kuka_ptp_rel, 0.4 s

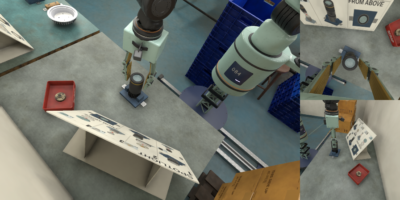R joints 25 40 107 0 32 138, 705 -311 130, 0 0 -100, 31 -95 0, 76. Torso joints 167. Base. Camera 1058 -59 678, -49 -23 -84, -66 73 19

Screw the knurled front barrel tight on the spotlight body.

PTP_REL {A1 0.00, A2 -2.46, A3 -0.72, A4 0.02, A5 3.17, A6 -0.01}
GRIP(110.0)
